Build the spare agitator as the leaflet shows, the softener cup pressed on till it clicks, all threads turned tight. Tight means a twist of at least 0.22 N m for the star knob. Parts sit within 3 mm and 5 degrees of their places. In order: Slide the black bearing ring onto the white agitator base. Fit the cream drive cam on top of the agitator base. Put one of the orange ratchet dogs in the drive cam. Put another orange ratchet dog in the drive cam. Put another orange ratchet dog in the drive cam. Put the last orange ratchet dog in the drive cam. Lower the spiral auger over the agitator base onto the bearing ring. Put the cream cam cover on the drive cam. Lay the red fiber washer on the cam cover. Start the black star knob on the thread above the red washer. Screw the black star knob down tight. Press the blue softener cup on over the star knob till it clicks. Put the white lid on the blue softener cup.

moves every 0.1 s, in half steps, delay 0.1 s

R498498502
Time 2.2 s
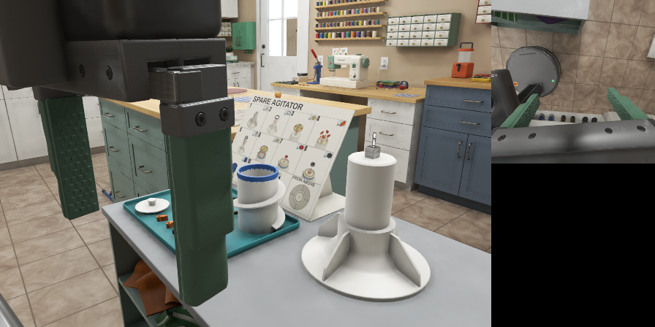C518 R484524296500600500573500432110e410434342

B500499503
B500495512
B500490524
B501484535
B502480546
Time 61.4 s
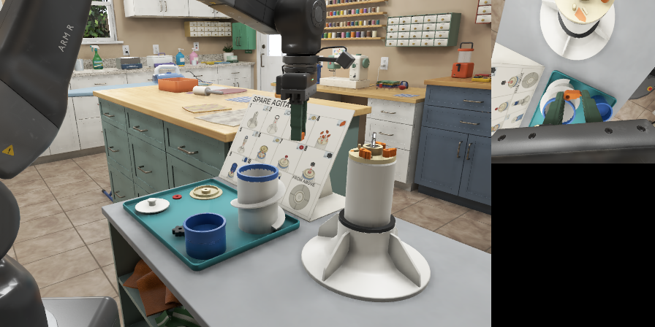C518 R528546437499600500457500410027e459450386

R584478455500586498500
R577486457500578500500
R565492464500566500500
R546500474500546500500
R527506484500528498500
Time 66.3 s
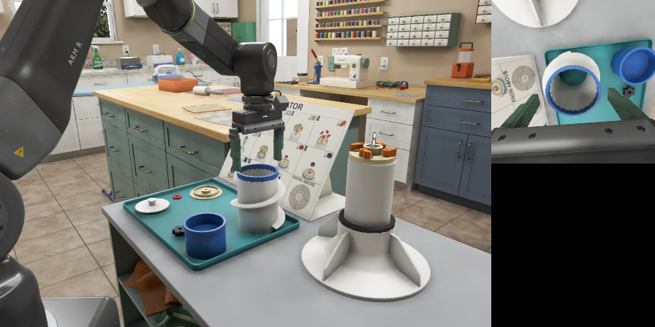C518 R505569459500600500420500440110e454458402

R498536500
R500530498
R498522498500500498480
R498510498
hold
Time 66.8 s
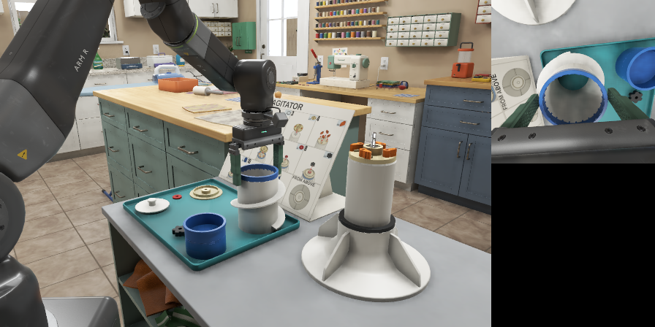C518 R505577460500600500420500440110e455461405

hold
hold
hold
R500494498
R500478498
R500456498502500500490
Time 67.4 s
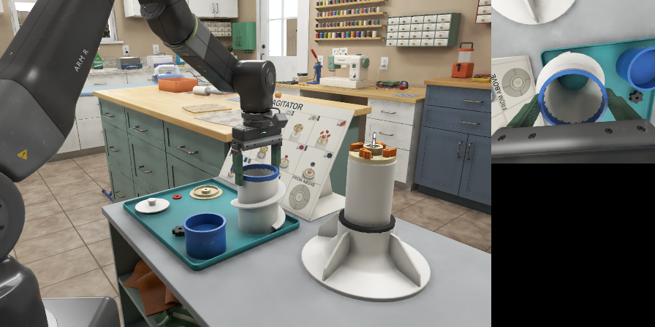C518 R505575459500600499420500440098e455461404

R502428496
R505404492
R513384487
R522376480
R534376471
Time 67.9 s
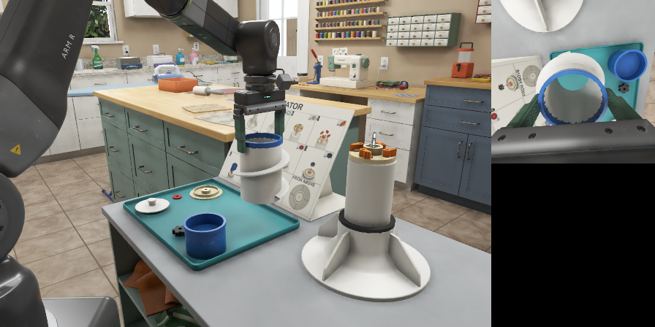C518 R507553458500600500420501440098e452454397

R543380464
R552388455
R562396449
R569406444
R577414439
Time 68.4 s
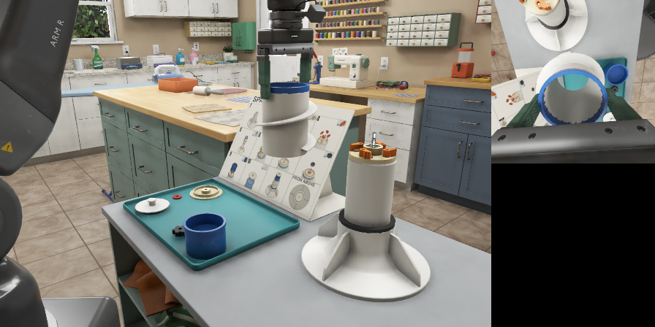C518 R523522445500600500420500440097e455448384

R583424433
R586430430
R588436428
R586442428
R581462433
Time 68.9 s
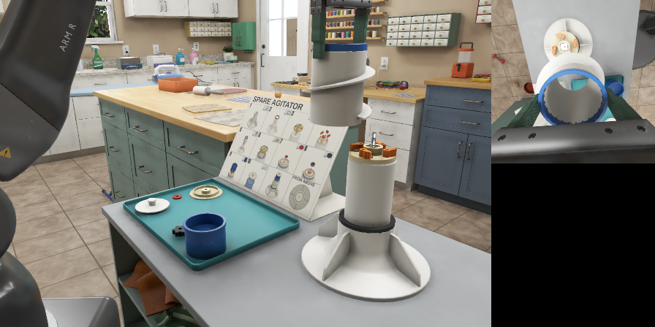C518 R545505429500600500420500440097e464450381

R567484444
R543506464
R518518480
R503514494
hold
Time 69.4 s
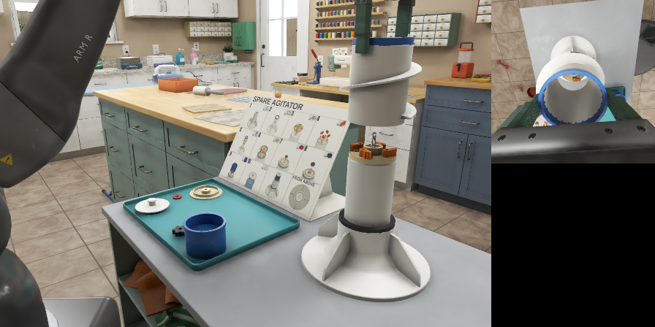C518 R557505419500600500420500440097e474455379

hold
hold
R498514498
R496532498
R496542498498500500500
R496542498
